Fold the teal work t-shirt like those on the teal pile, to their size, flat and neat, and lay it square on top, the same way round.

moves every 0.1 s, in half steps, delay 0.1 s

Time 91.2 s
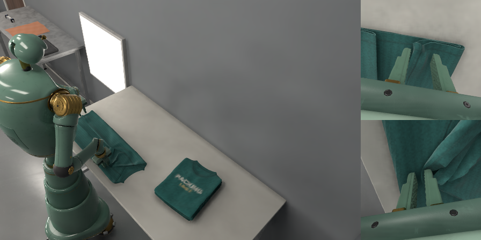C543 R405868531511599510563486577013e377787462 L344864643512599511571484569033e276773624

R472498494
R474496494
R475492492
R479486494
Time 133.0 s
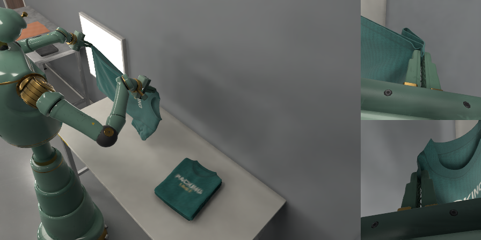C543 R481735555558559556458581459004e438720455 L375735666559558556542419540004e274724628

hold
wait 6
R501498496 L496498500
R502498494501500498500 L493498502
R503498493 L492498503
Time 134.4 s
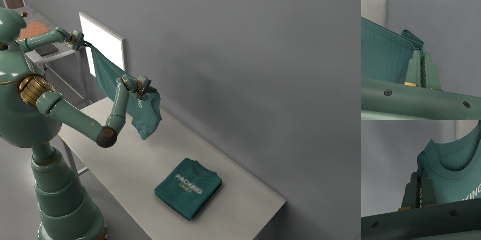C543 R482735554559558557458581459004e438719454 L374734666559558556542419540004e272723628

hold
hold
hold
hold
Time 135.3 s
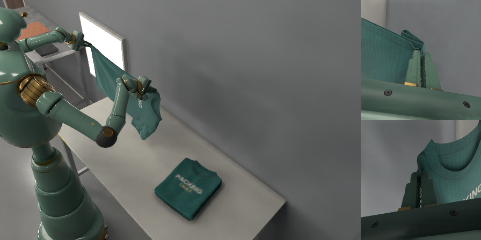C543 R482735554559558556458581459004e438719454 L374735667559558557542419540004e272723628

hold
hold
hold
R500508494 L494508498499498502500
R498520489499502502500 L489518496497498501500
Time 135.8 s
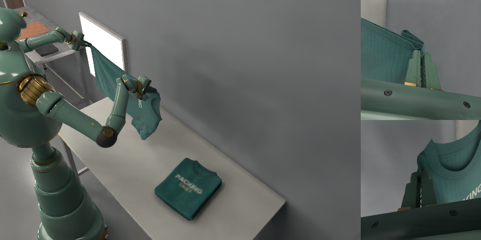C543 R482735554559558556458581459004e438719454 L374735667558558557542419540004e272723628

R489534483 L485532490497500501500
R482542480499500504500 L481540484497500503500
R475546477497500503500 L475546477497500503500
R472546472496500505500 L470548473496500505500
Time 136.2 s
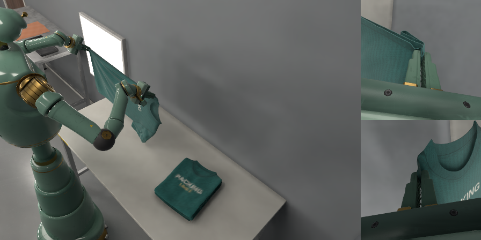C543 R480742551558560556456580459004e437720450 L370742664557561555544421542004e269724626

R469546469494500504500 L467546470496500505500
R466546467494500504500 L466546467496500505500
R466546467494500504500 L466544465496500505500
R466544467496500505500 L466544467495500507500
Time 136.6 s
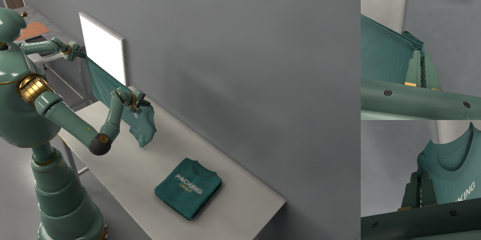C543 R473752544556564553454577456004e434720444 L364752658555564553546423544004e262725623

R466544467495500507500 L466544467493500506500
R466544467495500507500 L466544467494500504500
R466544465494500504500 L466542467496500505500
R464544465494500504500 L464542467495500507500
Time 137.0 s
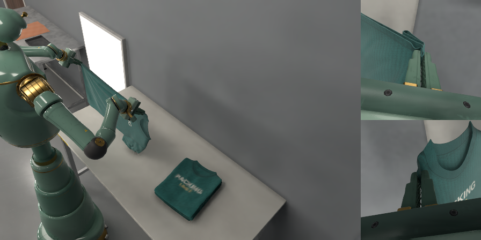C543 R466761538553568551451574454004e431719438 L357761651553568551549427547004e256724621

R464544467493500506500 L464542465495498507500
R466542467493500506500 L464542465495500507500
R466542465493500506500 L464542467493500506500
R464542465495500507500 L464542467493500506500
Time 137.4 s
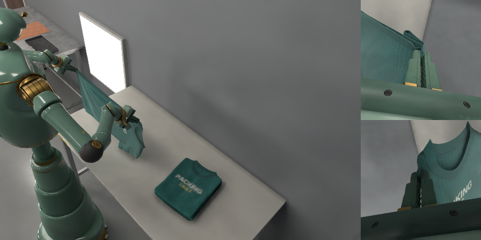C543 R459770531550572548448570451004e428719433 L349770644550572548552430550004e250724618

R464542467495500507500 L464542465493500506500
R464542467493500506500 L464542465495500507500
R464542465493500506500 L464542467495500507500
R464544465493500506500 L464542467493500506500
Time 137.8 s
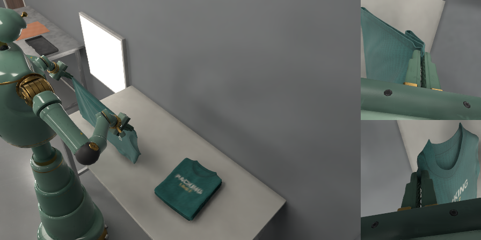C543 R451779524547575546445566448004e425717429 L342779636547576545554435553004e246722615

R464544465493500506500 L464542467493500506500
R464544467493500506500 L464544465495500507500
R466542467493500506500 L464544465495498507500
R466542467493500506500 L466542467493498508500
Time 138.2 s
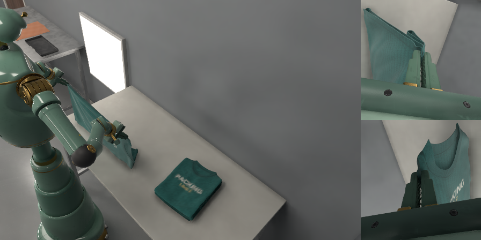C543 R444788517544579543443561445004e423717426 L334788629544579542557439555004e242722612

R464544465493500506500 L466542467493500508500
R464544465493502508500 L464542467493500508500
R464542465493502508500 L463542464493500506500
R464540467493500508500 L464540465493500508500
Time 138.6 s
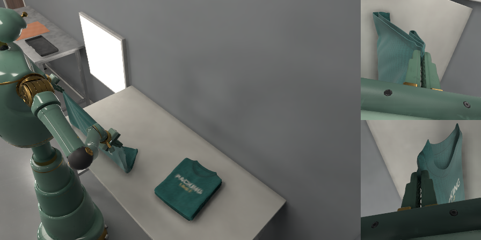C543 R437797510540583539440556443004e420718424 L327797622540583538560445558004e239723609

R466538467493500508500 L466538467493500508500
R469534469493500506500 L469534471493500508500
R475526475496500505500 L475526477
R481520482496500505500 L481518482496500505500
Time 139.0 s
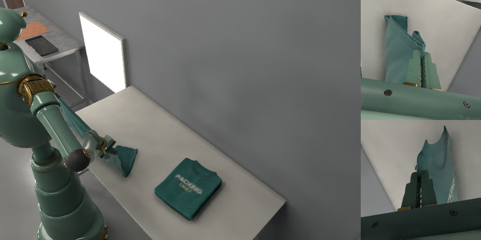C543 R430805503536586535437550440004e417719423 L320804616536587534562451561004e237723606

L491510490
L497504497
R500500500
hold
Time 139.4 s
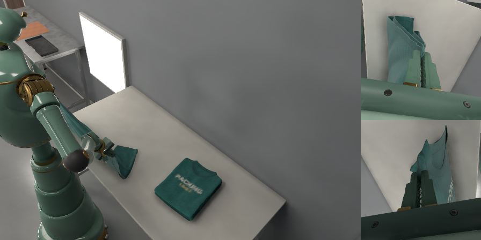C543 R428807501535587534436548440004e416720422 L319806614534588533563452561004e237723605

hold
hold
hold
hold
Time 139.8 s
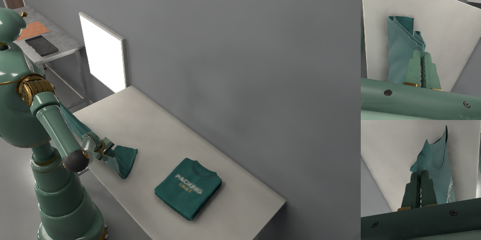C543 R428807501535587534436548440004e416720422 L319806614534588533563452561004e237723605

hold
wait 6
R507504505497498501500 L502506505499498502500
R512510513494498504500 L504516512497498503500
R519518522493498506500 L508526518493498506500
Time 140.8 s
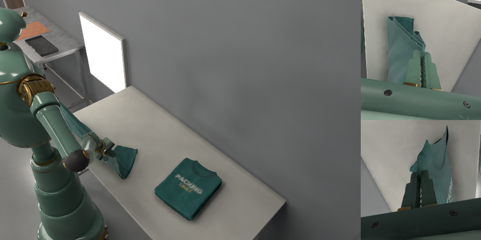C543 R429807502534588533437548439004e417720423 L319807615533588533563453562004e237724605

R524524527493496508500 L512532524492496510500
R527526530493496508500 L518532526492496510500
R529526531491498507500 L522532526493498508500
R528528528491498507500 L524530527493500508500
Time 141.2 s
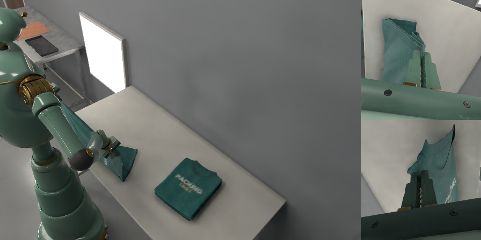C543 R434813508529591529436541435004e418725428 L322814619528592529564460566004e242729606

R530528529493500508500 L526528527493500508500
R530528529493500508500 L528526528493500508500
R530528527493500508500 L528526528493500508500
R530530527493500508500 L528526526493500508500
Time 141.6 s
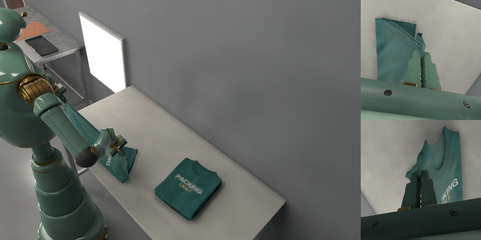C543 R440819514524594524434534433004e420731437 L328820625523594524566467567004e250734608

R528530526493500508500 L528528526493500506500
R528530526491500507500 L527528525493500506500
R528530526491500507500 L524528527493500508500
R528532526493500508500 L526528527493500508500
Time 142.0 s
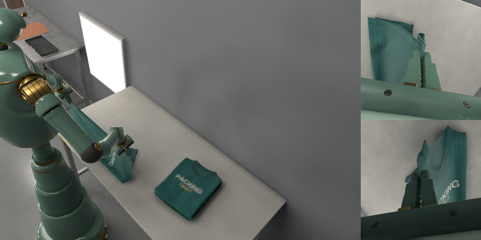C543 R446826520518597519433526431004e422736447 L334826631519596519568473569004e259739609

R528530526493500508500 L527530525493498508500
R528530526491500507500 L525532525493498508500
R528532526491500507500 L523530524493500508500
R527532525493502506500 L523528524493500508500
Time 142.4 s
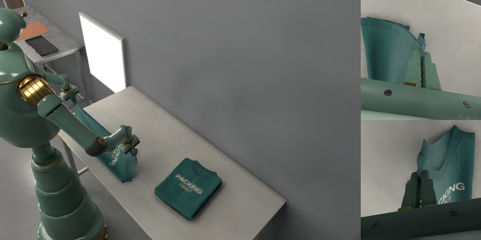C543 R452833525513598513432518429004e423740459 L339833636513598514568481570004e270742610

R523528524493502506500 L524528522493500506500
R519522518494500504500 L519522518495500507500
R515514512495500502500 L513516511496500505500
R507508505497500501500
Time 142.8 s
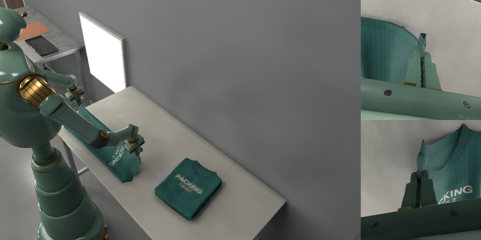C543 R457839530509599509431512429004e423743472 L344838641509599509569487571004e282745611

hold
hold
hold
L499500502
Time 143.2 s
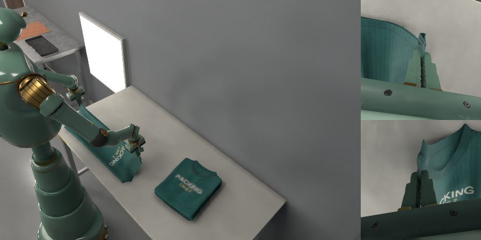C543 R457839530508599508431512429004e423743475 L344839641509599509569488571004e284745611

hold
R500498500 L500498500
hold
Re507504494 Le495506502
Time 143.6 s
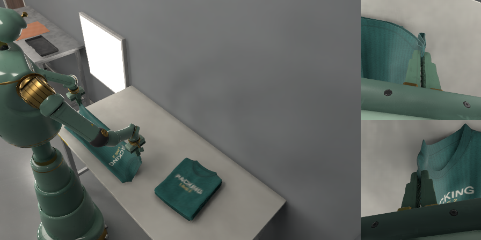C543 R457839531508599508431512429004e423743475 L344839641509599509569488571004e284745611

hold
Re508512486 Le489512506
Re508514486 Le489514506
Re509518482 Le486518508
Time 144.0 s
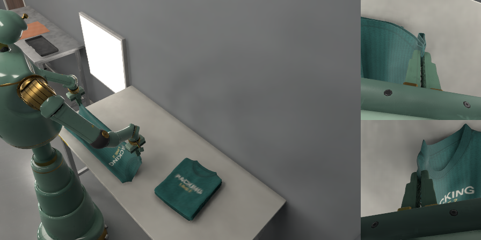C543 R457839530508599508431512429004e424744473 L344839641508599509569488571004e283746611

R501496498e508516484 Le488516508
Re508518484 L499498502e486518509
Re511520483 Le486520509
Re511522483 L500498500e485524511
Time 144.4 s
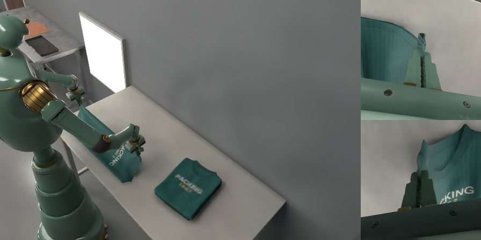C543 R457839530508599508431512429004e426748470 L344839641509599509569488571004e280750613

R500498500e511522483 Le485524511
Re511524483 Le485526511
Re513526484 Le484526513
Re513526484 Le486528514
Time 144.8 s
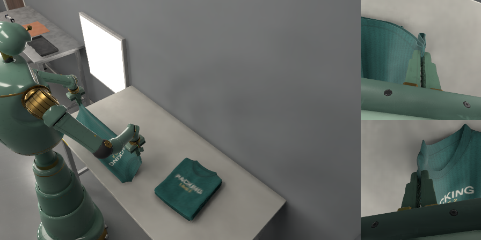C543 R457839530508599508431512429004e428752466 L344839641509599509569488571004e276755615

Re513526484 L499498502e486528514
Re513526484 L500498500500500500500e487528512
Re512526485 Le489528513
Re513526488 Le490526513
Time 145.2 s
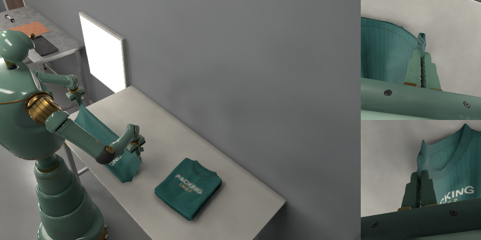C543 R457839530508599508431512429004e430758462 L344838641509599509569487571004e273761618

Re513526488 Le492526514
Re513526488 Le492526514
Re513526490 Le492526514
Re513524490 Le492526514
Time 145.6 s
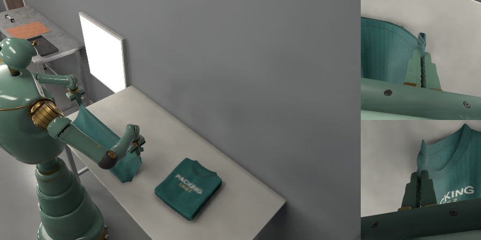C543 R457839530508599508431512429004e433763459 L344838641509599509569487571004e271766621

Re513524490 Le494526515
Re513526490 Le494526515
Re514526492 Le494526515
Re514524492 Le497526514
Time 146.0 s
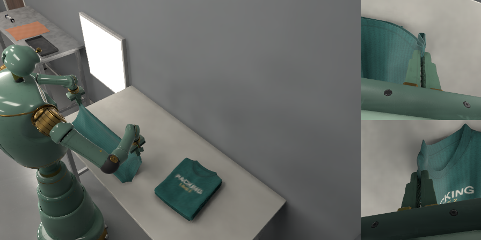C543 R457839530508599508431512429004e436769457 L344838641509599509569488571004e269772623

Re514524492 Le497526514
Re513526494 Le497526514
Re513526494 Le498524516
Re513524494 Le498524516
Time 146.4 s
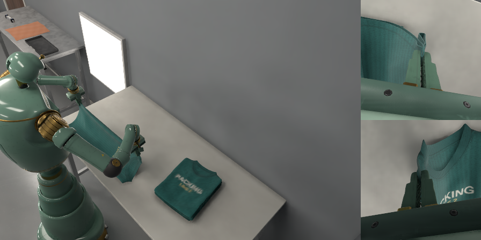C543 R457839530508599508431512429004e438774456 L344838641509599509569488571004e268777626

Re513524494 Le499524514
R498500499e512524496 L500500500e501524515
Re512522496 Le501522515
Re511520498 Le499518513
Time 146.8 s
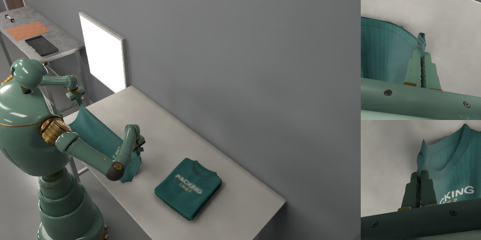C543 R457839530508599508431512429004e441779455 L344838641509599509569488571004e267782629

R500500500e509516499 Le500516511
Re507512498 Le501512509
Re507512498 Le502512507
Re504510500 L500502500e502510507
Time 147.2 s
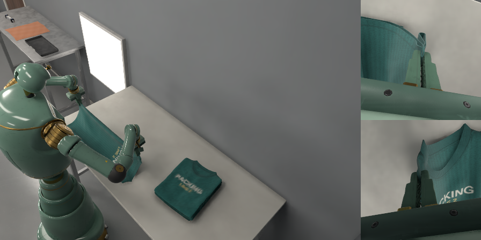C543 R457839530508599508431512429004e443782454 L344838641509599509569488571004e267785632

Re504510500 Le500508504
hold
R501502498e503504499 Le499504502
L498500499
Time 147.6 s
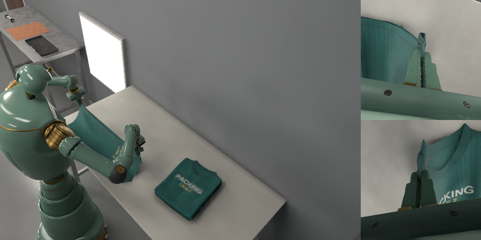C543 R457839531508599508431512429004e444784454 L344839641509599509569488571004e267787633

hold
hold
R498500499
hold
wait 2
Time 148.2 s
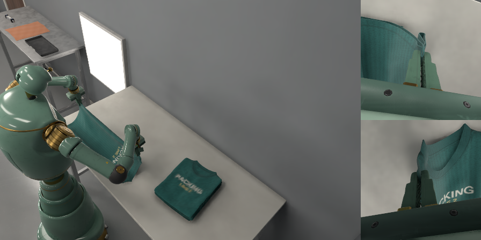C543 R457839530508599508431511429004e444784454 L344839641508599509569488571004e267787633

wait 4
R505506504 L505506504
R512514509497500501500 L509516510499500502500
R516524515496500505500 L516526515496500505500
R520530521496500505500 L519530518495500507500
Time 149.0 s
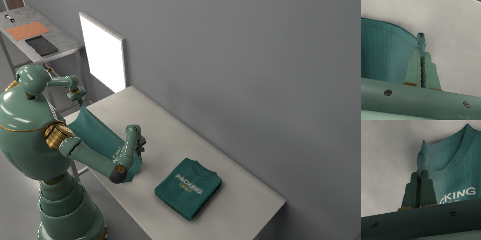C543 R459841532507599507431510429004e444785456 L346841642508599508570489571004e269788633

R522534521496500505500 L522532521496500505500
R522534519494500504500 L522534521496498505500
R522534519494500504500 L520536521494498504500
R522532519494500504500 L520536521496500505500
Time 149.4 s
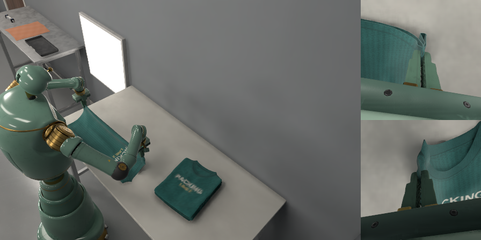C543 R463848536503600503430505428004e444790463 L350848646503600504570495572004e276793633

R522534521496500505500 L521536519496500505500
R520534521496500505500 L521534519496500505500
R521534519494500504500 L522534521493500506500
R522534519492502505500 L520534521493500508500
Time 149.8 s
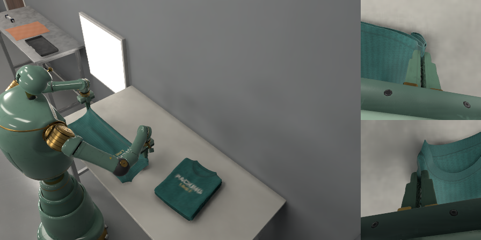C543 R468856541499600500430499428004e444793472 L355856651500600500570500572004e284797632

R522536519491502507500 L520534521493500508500
R521534519493500508500 L521534519493500508500
R519534518493500508500 L519536518493500508500
R517534517493500506500 L516536515493500508500
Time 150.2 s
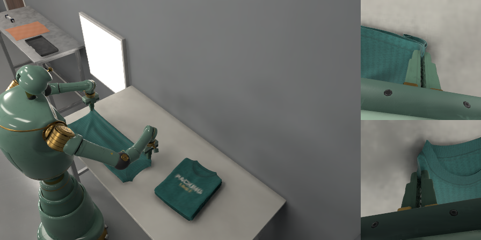C543 R472863545493600494430491429004e443796483 L359863655494600494570509571004e295799631

R512530513493500506500 L513530511493500506500
R508522507495500502500 L508522507496500505500
R504510501 L503510503
R500502500498500499500
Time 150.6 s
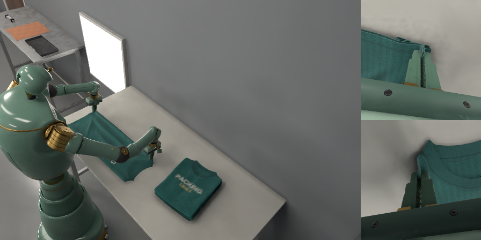C543 R474869547490599490431485429004e441796495 L362869657490599489569515571004e304800629

hold
L500500500499500502500
hold
R501500498
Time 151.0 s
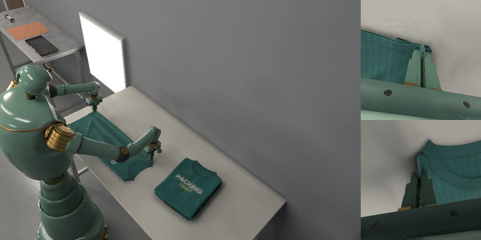C543 R474869547490599489431485430004e441796495 L362869657489599489569515571004e305800629

hold
hold
R500496500 L499494502
R500494500 L503488503
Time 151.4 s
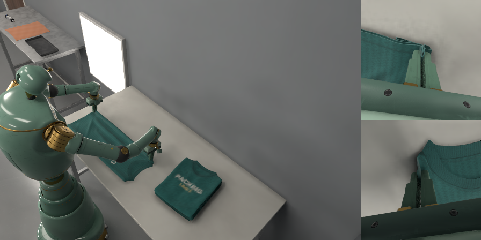C543 R475869547490599489431485430004e441796495 L362869657489599489569515571004e305800629

R502492501 L506482507
R502492501 L507480509
R503494503 L512484513
R505498504 L516492515
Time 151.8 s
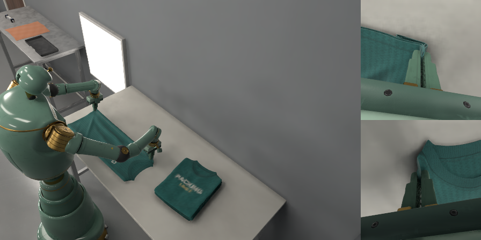C543 R475868548490599489431485430004e441796495 L363866659489599490569515571004e306799630

R507500505 L518496515
R506498507 L518500515
R504498506 L517502517
R504500506 L517504517
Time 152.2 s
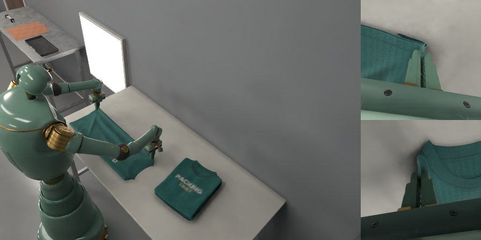C543 R476868549490599489431485430004e441795498 L367866662489599489569515571004e312797630

R505504504 L516508515
R505506504 L513514511
R504506501 L510514508
R502504501 L506512507
